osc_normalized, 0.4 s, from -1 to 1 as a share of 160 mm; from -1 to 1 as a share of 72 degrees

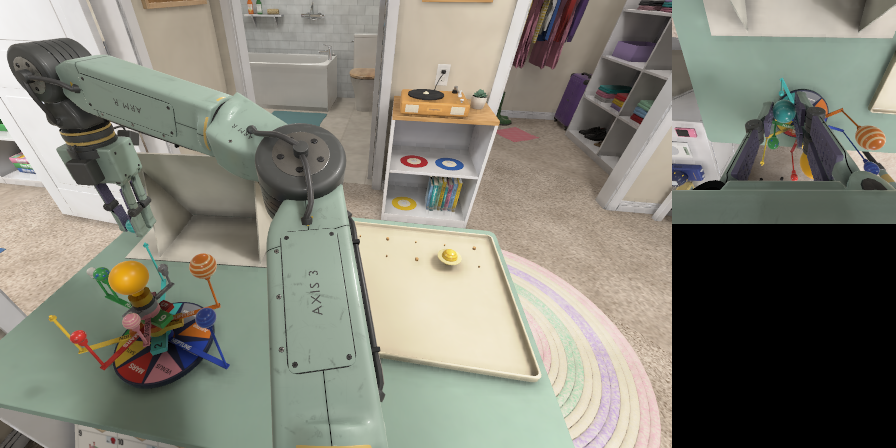R 709 322 199, -1 -1 -100, -16 -99 1, 26. Base. Camera 242 -6 530, 79 -6 -61, -7 -100 0

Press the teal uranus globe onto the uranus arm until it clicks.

[0.003, 0.024, -0.021, 0.000, 0.000, 0.000, 0.73, 0.000, 0.000, 0.000]
